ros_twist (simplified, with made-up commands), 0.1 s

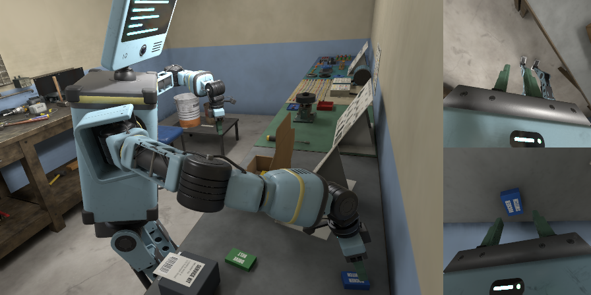R 555 -546 944, 31 -9 -95, 31 95 1, 61. L 364 278 1028, 0 1 -100, 0 -100 -1, 30. Base. Camera 168 -1016 1548, 14 90 -42, 98 -19 -9

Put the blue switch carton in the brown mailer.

right_twist: {linear: {x: -0.004, y: -0.014, z: -0.107}, angular: {x: 0.00, y: 0.00, z: -0.03}}
right_gripper: {position: 0.061}
left_twist: {linear: {x: 0.000, y: 0.000, z: 0.000}, angular: {x: 0.00, y: 0.00, z: 0.00}}
left_gripper: {position: 0.030}
cmd_vel: {linear: {x: 0.000, y: 0.000}, angular: {z: 0.00}}
